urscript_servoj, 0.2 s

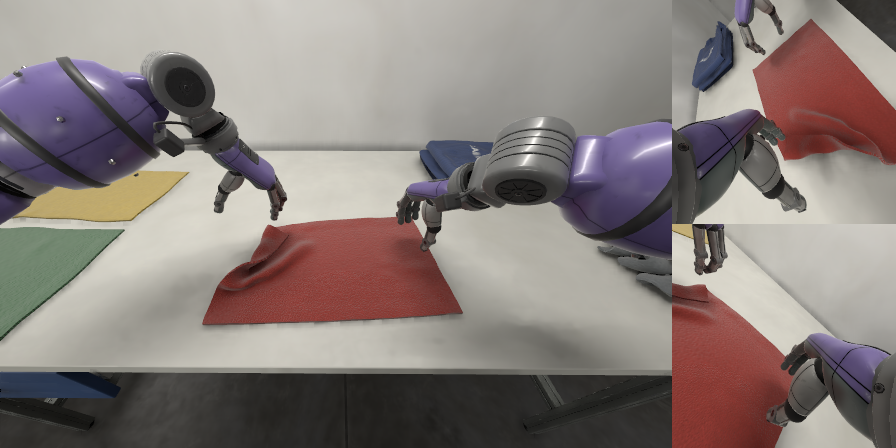R joints 127 59 -87 123 62 -67 53, 537 -152 875, 5 1 -100, 96 29 6, 60, tips 14 9 125, 21 84 125, 3 84 126, -13 85 122. L joints 122 43 -70 93 88 -88 -29, 568 173 901, 7 37 -93, -28 90 34, 87, tips 15 4 124, 21 -98 126, 4 -98 126, -13 -98 122. Torso joints 274. Base. Head 0 40. Camera 210 0 1166, 77 0 -64, 0 -100 0
servoj([2.2125, 1.0279, -1.5149, 2.1405, 1.0764, -1.1623, 0.9185]) # right
rq_move(96) # right
set_thumb([0.014, 0.009, 0.125]) # right
set_index([0.021, 0.084, 0.125]) # right
set_middle([0.003, 0.084, 0.126]) # right
set_ring([-0.013, 0.085, 0.122]) # right
servoj([2.1289, 0.7572, -1.2256, 1.6265, 1.5298, -1.5373, -0.4996]) # left
rq_move(25) # left
set_thumb([0.015, 0.004, 0.124]) # left
set_index([0.021, -0.098, 0.126]) # left
set_middle([0.004, -0.098, 0.126]) # left
set_ring([-0.013, -0.098, 0.122]) # left
set_torso([0.274])
set_base([0.000, 0.000, 0.0000])
set_head([-0.0007, 0.6975])

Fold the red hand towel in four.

servoj([2.2110, 1.0131, -1.5163, 2.1354, 1.0933, -1.1684, 0.9060]) # right
rq_move(95) # right
set_thumb([0.015, 0.009, 0.125]) # right
set_middle([0.004, 0.084, 0.126]) # right
servoj([2.1423, 0.7100, -1.2374, 1.5826, 1.5525, -1.5921, -0.6319]) # left
rq_move(17) # left
set_thumb([0.015, 0.005, 0.124]) # left
set_middle([0.004, -0.099, 0.126]) # left
set_ring([-0.013, -0.100, 0.122]) # left
